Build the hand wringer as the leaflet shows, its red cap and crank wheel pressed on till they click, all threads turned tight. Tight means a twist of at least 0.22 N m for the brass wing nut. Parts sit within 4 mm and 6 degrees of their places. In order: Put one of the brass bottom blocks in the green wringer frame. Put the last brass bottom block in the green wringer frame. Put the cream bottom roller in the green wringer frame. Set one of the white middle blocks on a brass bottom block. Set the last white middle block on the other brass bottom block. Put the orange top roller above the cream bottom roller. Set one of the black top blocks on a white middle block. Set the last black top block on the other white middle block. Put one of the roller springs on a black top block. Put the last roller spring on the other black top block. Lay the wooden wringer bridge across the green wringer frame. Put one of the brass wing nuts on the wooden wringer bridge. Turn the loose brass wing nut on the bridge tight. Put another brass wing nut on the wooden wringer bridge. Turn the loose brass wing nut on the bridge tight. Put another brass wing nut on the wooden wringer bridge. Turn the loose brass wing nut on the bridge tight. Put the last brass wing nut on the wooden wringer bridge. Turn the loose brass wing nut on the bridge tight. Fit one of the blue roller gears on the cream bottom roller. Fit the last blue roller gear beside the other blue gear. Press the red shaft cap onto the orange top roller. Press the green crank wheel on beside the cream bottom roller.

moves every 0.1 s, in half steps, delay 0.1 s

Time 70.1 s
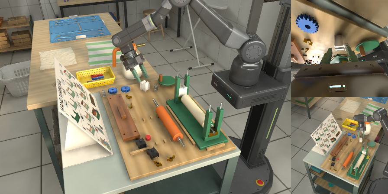C535 R494667529544581460567500574047e537559532

R502520499
R502520499500500500500
R502518499
R502510499
hold
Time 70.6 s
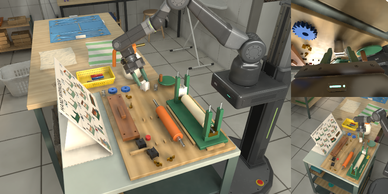C535 R494672529543581460568500573047e535562533

hold
R503498498500500500460
R503498498500500500460
R502498499500500500460
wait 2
R503498498500500500468
hold
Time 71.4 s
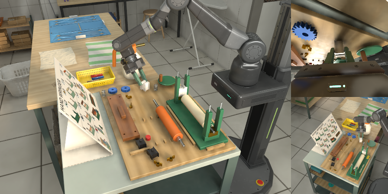C535 R494673529543581460568500573031e535562533

hold
R502486499
R502464499
R511442487501496502500
R526428466500488500500
R539424447500482500500
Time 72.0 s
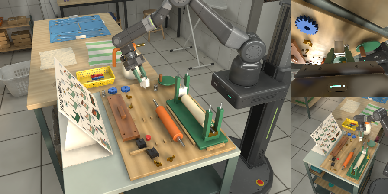C535 R494666528543581461567500574031e538558532

R544426437500478500500
R548428435500476500500
R548428435500476500500
R546428436499478498500
R546428436499478498500
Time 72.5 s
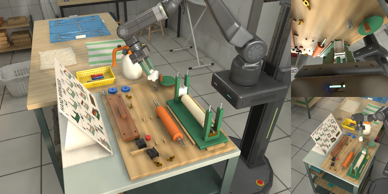C535 R504648514549581469553500585031e551543520

R546428436500476500500
R548428435500476500500
R547430433499478498500
R545430434499478498500
R547436433500476500500
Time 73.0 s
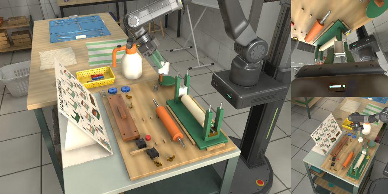C535 R516629496555581481533500594031e566533510

R551446428500476500500
R556466421499476498500
R558488417499476498500
R557502416500478500500
R557508416500478500500
